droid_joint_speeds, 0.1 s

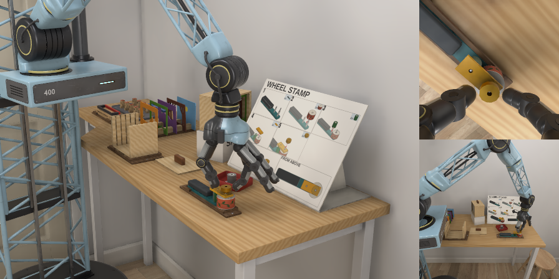R joints -2 47 9 96 -11 38 -13, 761 99 82, 0 -1 -100, 86 50 -1, 33, tips 0 -29 176, 30 119 162, 0 27 178, -30 117 163. Torso joints 611. Base. Camera 1678 -856 609, -68 67 -30, 70 71 0

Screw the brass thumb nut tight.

[0.33, 0.10, 0.47, 0.00, -0.57, 0.07, -1.52, 0.78, 0.000, 0.000, 0.000, 0.000, 0.000, 0.000, 0.000, 0.000, 0.000, 0.000, 0.012, -0.002, 0.002, 0.000, 0.000, 0.00]
